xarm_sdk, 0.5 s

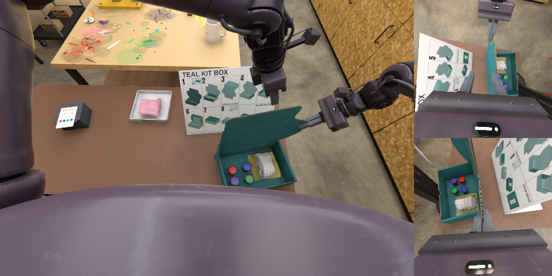R 457 -339 205, -5 64 -77, 100 7 0, 2. L 461 -175 360, 6 -39 -92, -99 -11 -2, 39. Base. Camera 119 -2 741, 45 2 -89, 5 -100 0
right.set_servo_cartesian([457.5, -338.9, 205.0, -179.9, -40.0, 94.2])
right.set_gripper_position(19)
left.set_servo_cartesian([461.1, -175.3, 359.9, -179.0, -23.0, -83.9])
left.set_gripper_position(299)
base.move(0.0, 0.0, 0.0)

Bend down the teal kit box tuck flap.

right.set_servo_cartesian([458.0, -338.9, 204.9, -179.9, -40.1, 94.1])
right.set_gripper_position(2)
left.set_servo_cartesian([415.6, -117.1, 361.0, -178.0, -29.7, -77.9])
left.set_gripper_position(268)
base.move(0.0, -0.1, 0.0)
